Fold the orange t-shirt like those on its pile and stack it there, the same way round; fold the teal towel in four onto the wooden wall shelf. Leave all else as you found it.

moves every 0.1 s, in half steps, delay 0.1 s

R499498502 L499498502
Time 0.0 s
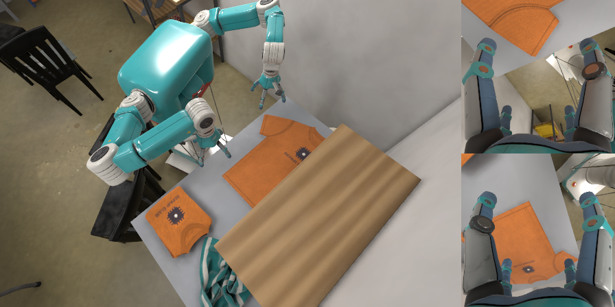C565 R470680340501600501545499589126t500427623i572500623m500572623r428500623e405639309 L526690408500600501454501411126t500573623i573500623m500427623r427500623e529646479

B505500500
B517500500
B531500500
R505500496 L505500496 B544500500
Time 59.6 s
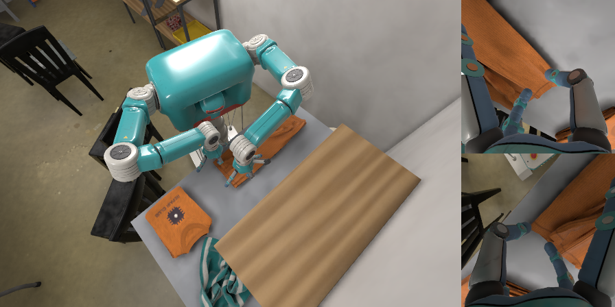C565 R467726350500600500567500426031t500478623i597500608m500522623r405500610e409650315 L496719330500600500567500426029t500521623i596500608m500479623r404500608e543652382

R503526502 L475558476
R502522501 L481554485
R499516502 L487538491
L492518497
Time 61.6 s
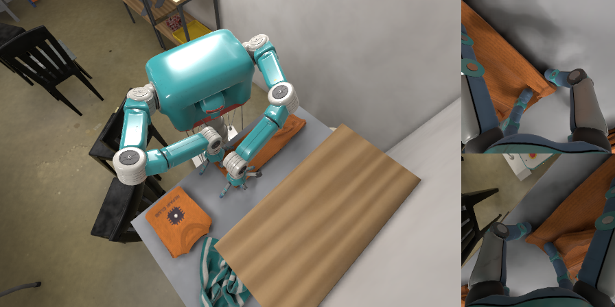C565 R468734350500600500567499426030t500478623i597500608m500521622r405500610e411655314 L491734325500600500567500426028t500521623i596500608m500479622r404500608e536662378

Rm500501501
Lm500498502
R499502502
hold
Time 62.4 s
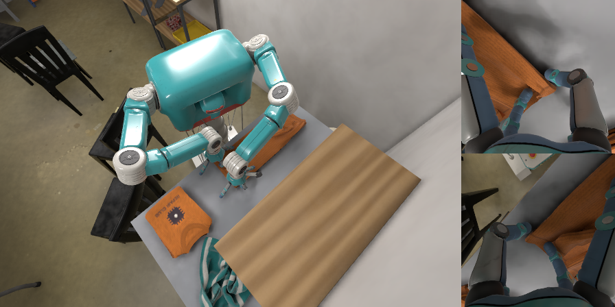C565 R468734350501600499567499426029t500478623i597500608m500521623r405500610e411655314 L491734325500600500567500426029t500521623i596500608m500479623r404500608e536662378

Rm500503501
Rt500505500m500497501r498500498 Lt500496500m500502501
R500504500m500495500 L499504502t500495500m500504501
Rt500505500 L498504503t500495500
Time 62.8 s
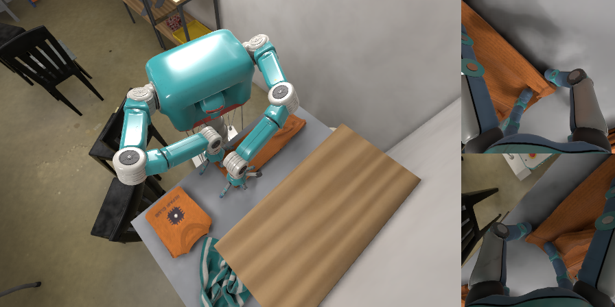C565 R468734350501600499567499426028t500479623i597500608m500520623r405500610e411655314 L491734325500600500567500426028t500521623i596500608m500479623r404500608e536662378

R500502500t500505500m500495500 L498504503t500495500m500504500
R500502500t500505500m500496500 L501504503t500495500m500504500
R501504498t500505500m500496501 L501502503t500495500m500504501
Rt500506499m500495500 L498502503t500495500
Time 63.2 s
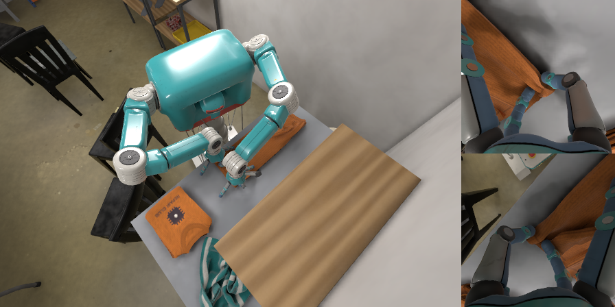C565 R469734350501600499567499426016t500486623i597500608m500515623r406500610e411655314 L490734325500600500567500426016t500514623i596500608m500484622r404500608e536662378

R500502500t500506499 L498504503t500495500m500504501
R500504500t500505500m500501500 Lt500495500m500505500
R500504500t500505500 L501504503t500494499m500499500
R498502499t500505500 L499504502t500494499m500499500
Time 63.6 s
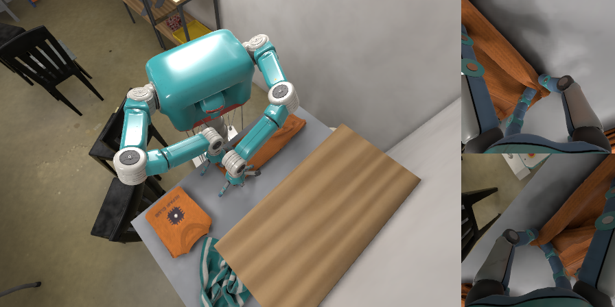C565 R469734349501600499567499426007t500492623i597500608m500512623r406500610e411655314 L490734326500600500567500426007t500509624i596500608m500488623r404500608e536661378

R500502500t500506500 L499504502t500494499
R500504500t500506499 Lt500494499
Rt500504498m500500501 Lt500498499m500501500
R498502499t500513491i497500503m500484491r499500499 Lt500487492i498500501m500517491r502500501
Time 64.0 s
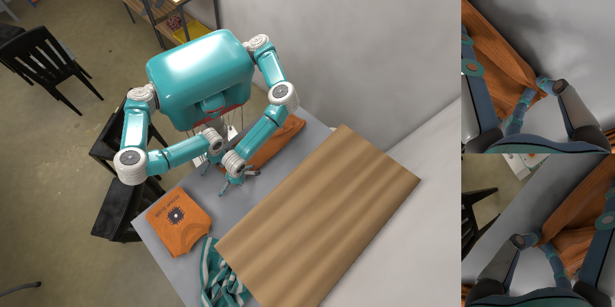C565 R469734349500600500567500426003t500497624i597500608m500513622r406500610e412655314 L490734326500600500567500426004t500505624i596500608m500487623r404500608e536661378

Rt500522482i495500504m500470479r502500502 Lt500477482i496500503m500531478r504500503
Rt500528475i495500504m500464468r505500504 Lt500472474i495500504m500537466r505500504
Ri495500504r506500504 Lt500472475i495500504r505500504
Ri495500504r506500504 Li495500504r505500504
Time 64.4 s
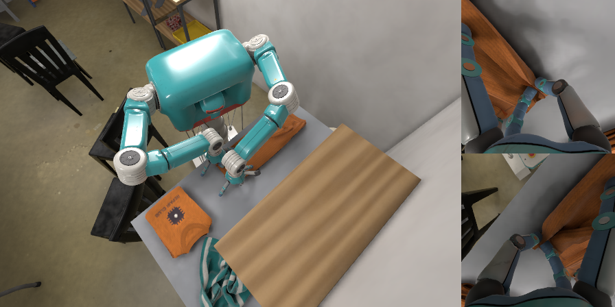C565 R469734349500600500567500426000t500499622i592500612m500512621r408500612e411655314 L490734326500600500567500426001t500503623i593500611m500489622r407500611e536661378

Ri495500504r506500504 Li495500504r505500504
Ri494500504r506500504 Li494500504r506500504
R501492503i494500504r506500503 L502494501i494500504r506500504
R502480504i494500504r505500503 L502480504i494500504r506500504
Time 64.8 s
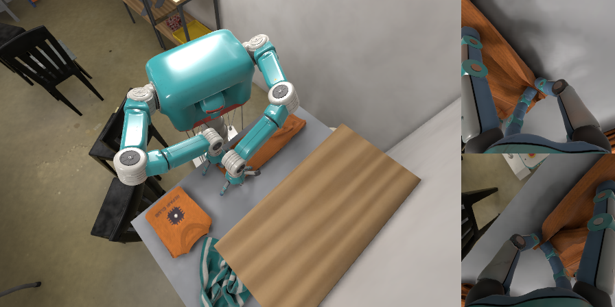C565 R469734349500600500567500426000t500499622i587500616m500512621r416500618e411655313 L490734326500600500567500426001t500503623i587500616m500489622r413500616e536661378

R504470505i495500503r504500502 L504468505i494500503r506500503
R503464507r505500502 L504464505
R503464507r503500501 L504464505i497500502
R503464507i499500501r503500501 L504464505i496500502r504500502
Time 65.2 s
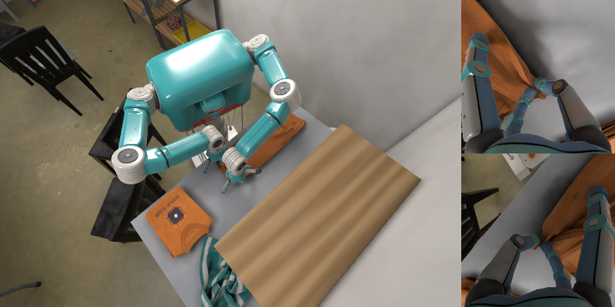C565 R470728350500600500567500426000t500499622i580500620m500512621r423500621e411651314 L491729327501600500567500426001t500503623i579500620m500489622r421500620e538657379

R504466505i499500501 L504464505
R501466506i499500500 L504464505i499500500
R502472504i503500498 L504474505i499500500
Ri502500498 Li499500500
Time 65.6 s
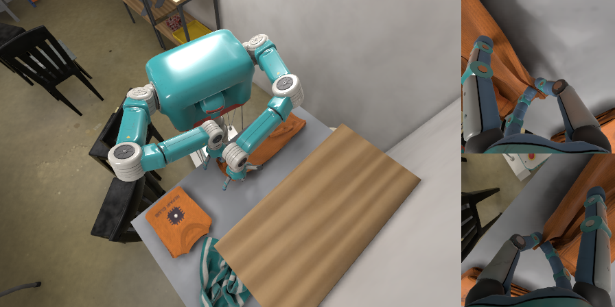C565 R471722350500600500567500426000t500499622i579500621m500512621r424500621e411648315 L492722327501600500567500426001t500503623i576500622m500489622r424500622e539654380

Ri499500500
hold
Ri496500502
Ri496500502 L499496502
hold
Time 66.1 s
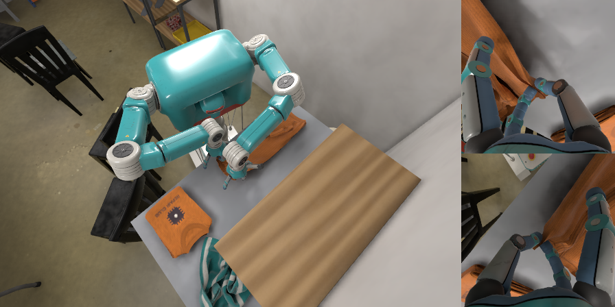C565 R471721351500600500567500426000t500499622i578500621m500512621r424500622e411648315 L492721328500600500567500426001t500503623i575500622m500489622r424500622e539653381

Re501490503
Re503476509
Re505468513
R499494502e504470512 L499496502
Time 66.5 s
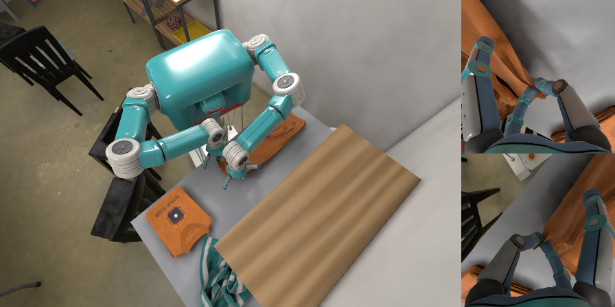C565 R471721351500600500567500426000t500499622i576500622m500512621r424500622e411643317 L492721328500600500567500426001t500503623i575500622m500489622r424500622e539653381

R502486504e504482508 L502486504
R506478509e505494503 L506476509
R511468512 L511466512
R513458516 L514458515
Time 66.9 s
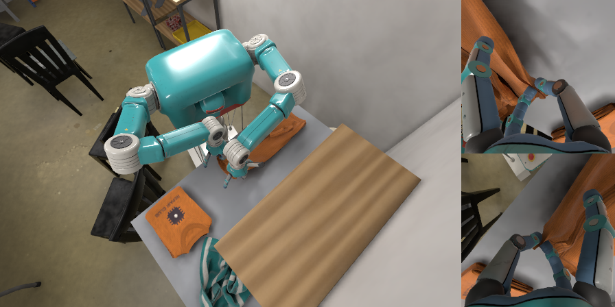C565 R472718352500600500567500426000t500499622i576500622m500512621r424500622e412641318 L493718329500600500567500426001t500503623i575500622m500489622r424500622e540651381

R518454520 L518454520
R519454522 L520452521
R522454525 L521454522
R523456523 L523456523
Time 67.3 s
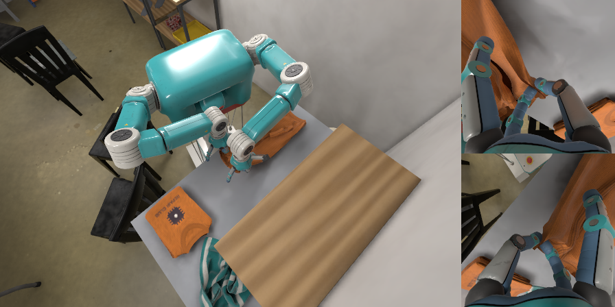C565 R476709355500600500567500426000t500499622i576500622m500512621r424500622e415637321 L497709332500600500567500426001t500503623i575500622m500489622r424500622e545646385

R525460524 L524458526
R525462527 L525460527
R527462528 L527462528
R529464529 L529464529
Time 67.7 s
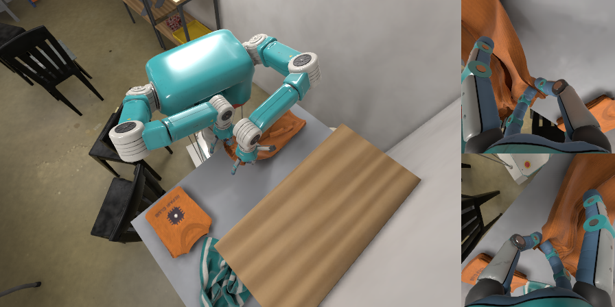C565 R482701360500600500567500426000t500499622i576500622m500512621r424500622e420633324 L503701337500600500567500426001t500503623i575500622m500489622r424500622e551640389

R532466531 L532464531
R532466534 L534466532
R532468534 L534468532
R532472534 L532472534
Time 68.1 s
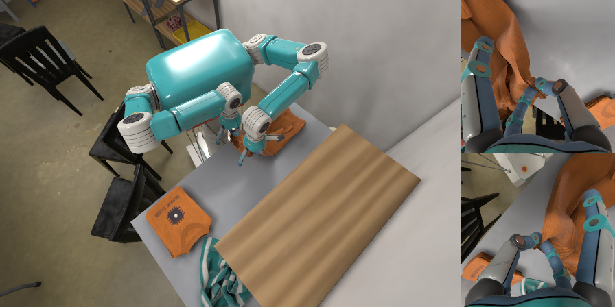C565 R489694367500600500567500426000t500499622i576500622m500512621r424500622e427629329 L510694343500600500567500426001t500503623i575500622m500489622r424500622e558636396

R535476534e535486531 L534476535
R537480535e536488532 L536480536
R536484536e537494530 L537482535
R534486535e537496530 L535486534
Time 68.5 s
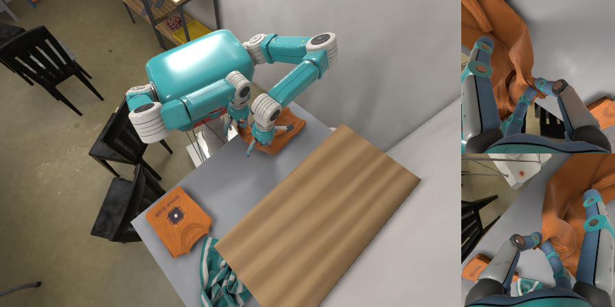C565 R498689375500600500567500426000t500499622i576500622m500512621r424500622e437627337 L519689351500600500567500426001t500503623i575500622m500489622r424500622e568633405

R537488535e536498532 L536488536
R539488536e538500533 L537488538
R537490538e537500535 L537490538
R536490536 L536490536
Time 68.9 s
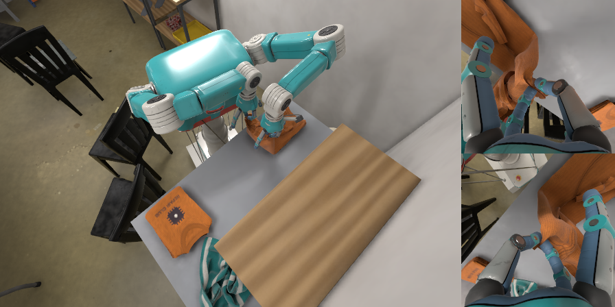C565 R505687381500600500567500426000t500499622i576500622m500512621r424500622e443626342 L526687358501600500567500426001t500503623i575500622m500489622r424500622e573633411

R534494535 L536492536
R532494534e528494541 L534494532
R527496528e520490538 L526496525
R518496520e514490529 L518496520
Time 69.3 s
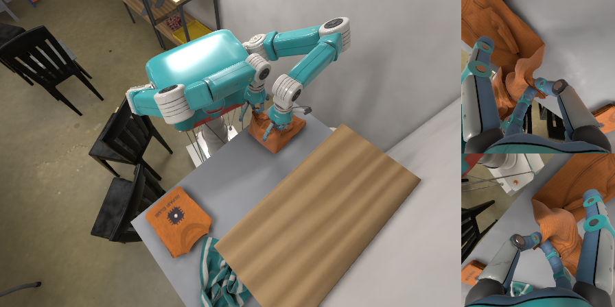C565 R512686388500600500567500426000t500499622i576500622m500512621r424500622e450626350 L533686365500600500567500426001t500503623i575500622m500489622r424500622e579633420

R509498508e507496514 L509498511
L502498504
R499498502
hold
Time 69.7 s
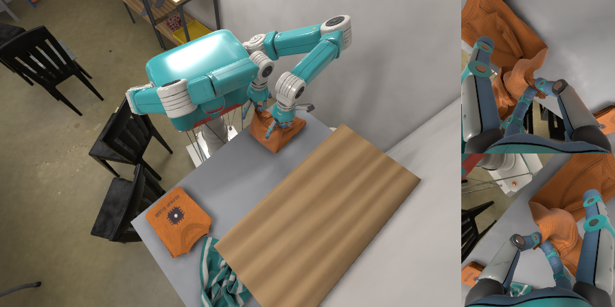C565 R514686390500600500567500426000t500499622i576500622m500512621r424500622e452625354 L535686366501600500567500426001t500503623i575500622m500489622r424500622e581633423

hold
hold
hold
L498498499 B500500502
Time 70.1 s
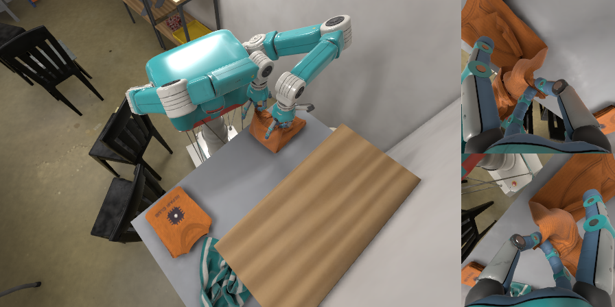C565 R514686390500600500567500426000t500499622i576500622m500512621r424500622e452625354 L535686366501600500567500426001t500503623i575500622m500489622r424500622e581633423

R498496499 B500500503
L497498501500502500500 B500500506
R498498499500502500500 L496496499 B500500509
R497498501 L496496499 B500500510
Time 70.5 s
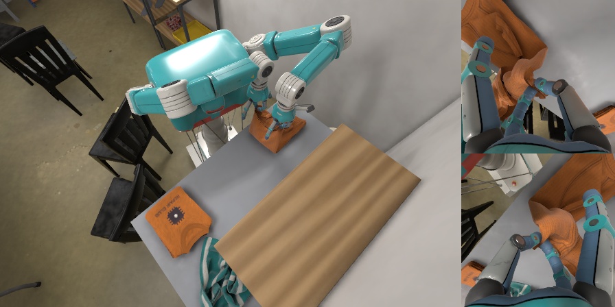C565 R514686389500600500567500426000t500499622i576500622m500512621r424500622e452625354 L535686367500600500567500426001t500503623i575500622m500489622r424500622e580633424

R496498499500502500500 L494496498499502502500 B500501511
R495498497500502500500 L493498496 B500501512
R496498495500504500500 L493498493500504500500 B500501513
R495496494500504500500 L492498490 B500502514
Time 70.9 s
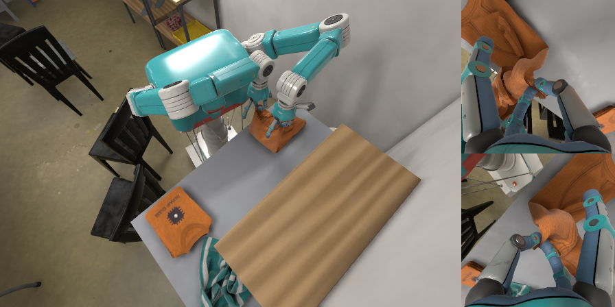C565 R515686390500600500568500427000t500499622i576500622m500512621r424500622e453625353 L536686368500600500568500427001t500503623i575500622m500489622r424500622e580633426

R493496493500504500500 L489496488500504500500 B500502515
R491498492500506500500 L489496488500506500500 B500503515
R492498490500506500500 L487498487500508500500 B500504516
R492498490500506500500 L488498485498506499500 B500504518
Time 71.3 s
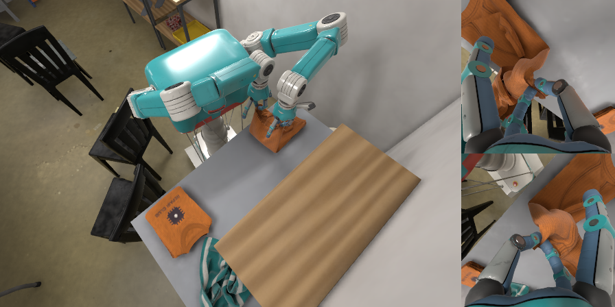C565 R515686391500600500569500427000t500499622i576500622m500512621r424500622e455624351 L536686368500600500569500427001t500503623i575500622m500489622r424500622e578634427

R492498490500506500500 L487496484498506499500 B500505519
R491496489498506499500 L487496484500506500500 B500506520
R490496486498508499500 L485498483500508500500 B500507520
R490496486500508500500 L484498482500508500500 B500508521
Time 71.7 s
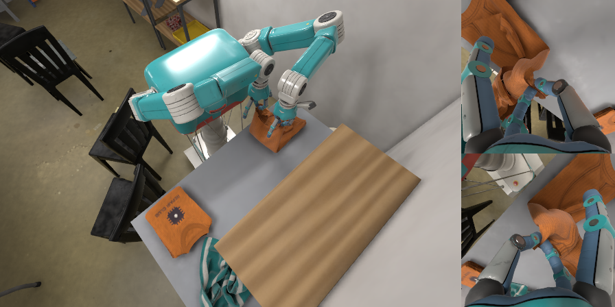C565 R515686391500600500570500428000t500499622i576500622m500512621r424500622e457624348 L537686369500600500570500428001t500503623i575500622m500489622r424500622e576634430

R490498486500508500500 L483496479500508500500 B499509521
R490498486500508500500 L481496478500508500500 B499510522
R487498487500510500500 L480496479498510499500 B499510524
R489498488500508500500 L484496482498508499500 B499511524
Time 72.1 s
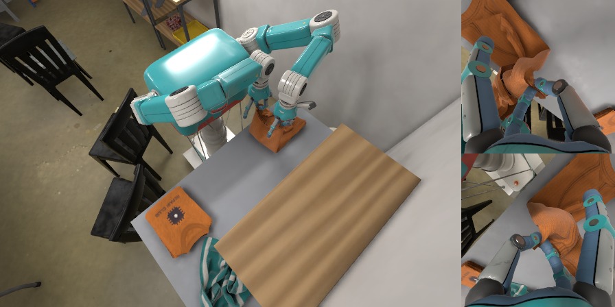C565 R515686391500600500570500429000t500499622i576500622m500512621r424500622e460623346 L537686369500600500570500428001t500503623i575500622m500489622r424500622e573634432

R490498483500508500500 L481498478500508500500 B499512524
R487496484500510500500 L480498477500510500500 B500513525
R487496484500510500500e485490490 L481498475500510500500 B500514525
R488498482500510500500 L481498475500510500500 B499516523
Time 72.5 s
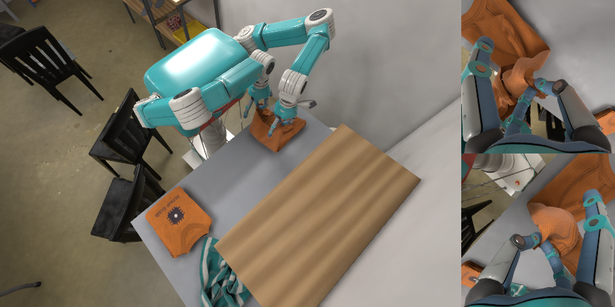C565 R515686392500600500570500429000t500499622i576500622m500512621r424500622e463622342 L537686369500600500570500429001t500503623i575500622m500489622r424500622e569634434

R486496481500510500500 L478496475500510500500 B499516525
R486496485500510500500 L477496477498510499500 B500517528
R490498486498508499500 L483498479498508499500e484496477 B500518527
R491500482500510500500 L482498476500510500500e482496476 B500520524
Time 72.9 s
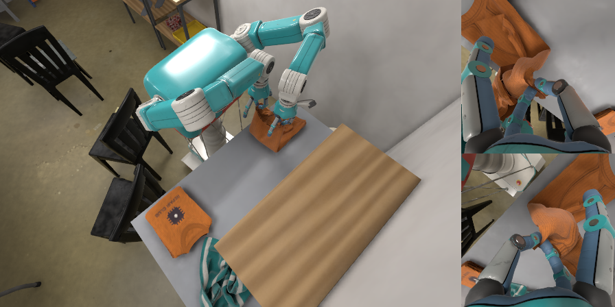C565 R515686392500600500570500429000t500499622i576500622m500512621r424500622e466621340 L537686370501600500570499429001t500503623i575500622m500489622r424500622e565635436

R485496480500510500500 L476496474500510500500 B501520526
R484496484500510500500 L475496476500510500500 B501521525
R488498485500510500500 L481498475499510502500 B501523522
R485498483500510500500 L478498475500510500500 B502523525
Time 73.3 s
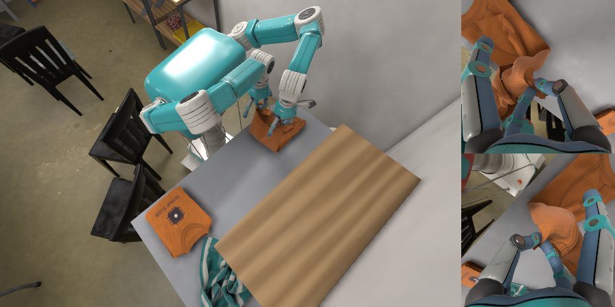C565 R515686392500600500570500428000t500499622i576500622m500512621r424500622e469620337 L537686369500600500570500428001t500503623i575500622m500489622r424500622e561635438

R486496485498508499500 L479496481498508499500 B503524526
R488498485500510500500 L481498478500510500500 B503525521
R488498482500510500500 L479498474500510500500 B503526521
R484496484500510500500 L477496477500510500500 B503527523
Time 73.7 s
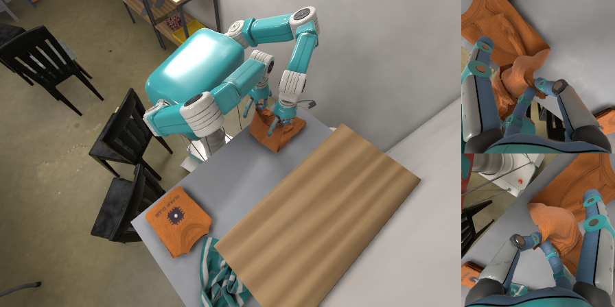C565 R515686392500600500569500428000t500499622i576500622m500512621r424500622e472619335 L536686369500600500569500428001t500503623i575500622m500489622r424500622e556635439

R488496489500508500500 L482496483498508499500 B504528523
R491498489500508500500 L485496483500508500500 B505529521
R490498486500508500500 L485498480500508500500 B505530516
R488498482500508500500 L481498475500508500500 B505530511
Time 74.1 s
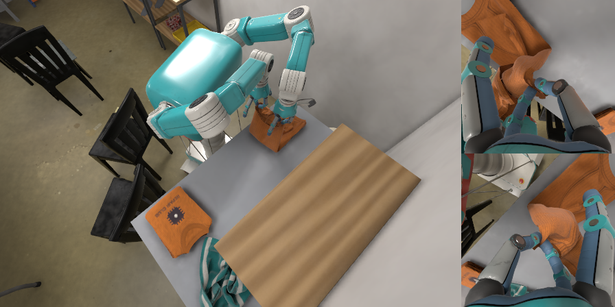C565 R515686393500600500570500429000t500499622i576500622m500512621r424500622e477618333 L537686370500600500570500429001t500503623i575500622m500489622r424500622e552636441

R484496484500508500500 L475496476498508499500 B504531513
R487496491498508499500 L481494485498508499500 B504531513
R491496492498506499500 L488498489500506500500 B504532516
R495498494500504500500 L491498492500504500500 B504532514
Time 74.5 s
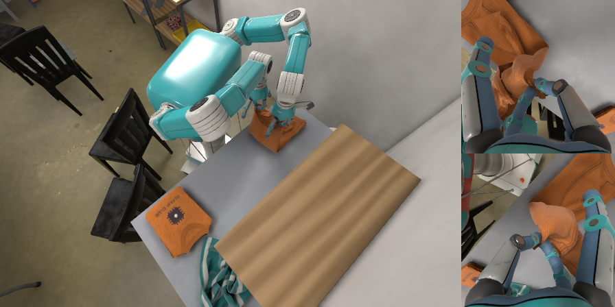C565 R514686391500600500569500427000t500499622i576500622m500512621r424500622e477617330 L535686368500600500569499427001t500503623i575500622m500489622r424500622e549637440

R493498493500504500500 L489498488500504500500 B504533510
R490498490500506500500e489492495 L486496485500506500500 B504533510
R493496493e491494496 L490496490 B504534508
R495498494500504500500 L491498492500504500500 B503534507
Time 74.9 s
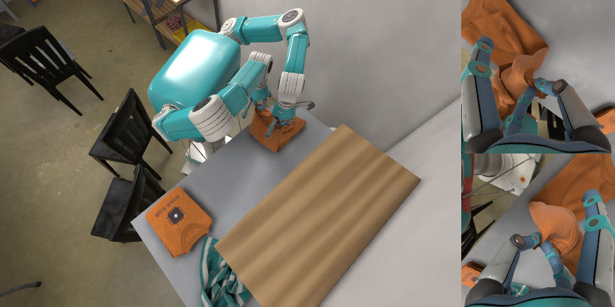C565 R514686391500600500568500427000t500499622i576500622m500512621r424500622e479616329 L535686368500600500568500427001t500503623i575500622m500489622r424500622e546637440

R493498496 L490496493 B503535506
R494496498500502500500 L491496496500502500500 B504535506
R498498499500502500500 L497498498500502500500 B504535504
R498498496500502500500 L496500495500504500500
